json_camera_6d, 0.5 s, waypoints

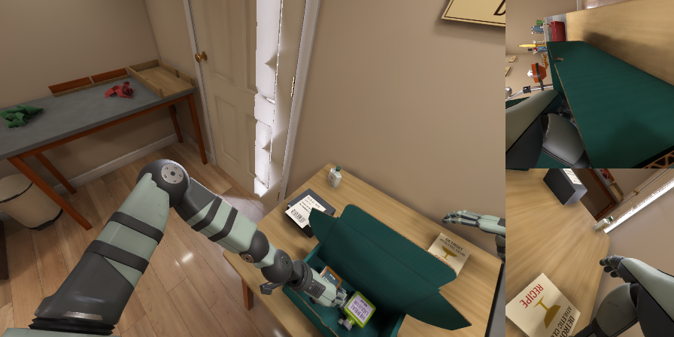R 610 201 587, -2 68 73, -60 -60 53, 81, tips 12 -31 89, 18 111 90, 3 111 91, -11 111 88. L 194 316 565, 47 23 85, -68 -52 52, 50, tips 13 -7 104, 17 -68 106, 3 -71 105, -10 -71 102. Base. Head 7 45. Camera 663, 0 -71 -70
{"right": {"position": [0.610, 0.201, 0.587], "rotation": [-0.800, 0.428, -0.420, -0.599, -0.596, 0.534], "gripper": 0.081, "thumb": [0.012, -0.031, 0.089], "index": [0.018, 0.111, 0.090], "middle": [0.003, 0.111, 0.091], "ring": [-0.011, 0.111, 0.088]}, "left": {"position": [0.194, 0.316, 0.565], "rotation": [-0.560, 0.824, 0.086, -0.683, -0.517, 0.516], "gripper": 0.050, "thumb": [0.013, -0.007, 0.104], "index": [0.017, -0.068, 0.106], "middle": [0.003, -0.071, 0.105], "ring": [-0.010, -0.071, 0.102]}, "base": [0.000, 0.000, 0.000], "head": [0.122, 0.780]}

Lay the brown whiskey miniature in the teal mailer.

{"right": {"position": [0.609, 0.222, 0.607], "rotation": [-0.801, 0.427, -0.420, -0.599, -0.597, 0.534], "gripper": 0.081, "thumb": [0.012, -0.026, 0.094], "index": [0.018, 0.101, 0.098], "middle": [0.003, 0.104, 0.096], "ring": [-0.011, 0.105, 0.093]}, "left": {"position": [0.193, 0.314, 0.564], "rotation": [-0.564, 0.821, 0.083, -0.683, -0.521, 0.512], "gripper": 0.051, "thumb": [0.013, -0.006, 0.104], "index": [0.017, -0.070, 0.106], "middle": [0.003, -0.072, 0.105], "ring": [-0.010, -0.072, 0.102]}, "base": [0.000, 0.000, 0.000], "head": [0.122, 0.780]}
